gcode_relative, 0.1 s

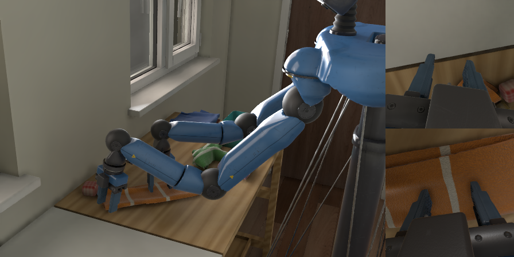R 557 187 27, 0 0 -100, -64 -77 0, 63. L 598 456 87, 16 8 -98, 96 -25 13, 46. Base. Camera -154 1469 875, 39 -84 -39, -90 -43 4

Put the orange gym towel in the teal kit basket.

T1 G91 G1 X-1.0 Y-0.8 Z-2.2
